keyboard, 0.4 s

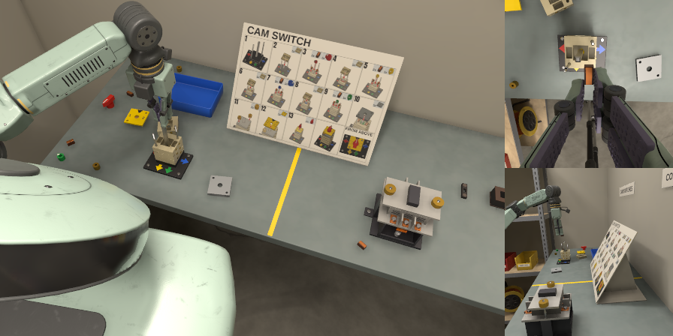R -197 683 656, 1 100 5, 96 0 -30, 10. Base. Camera 885, 2 80 59, 100 -2 0

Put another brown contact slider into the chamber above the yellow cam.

> d7 f69 w2 x1
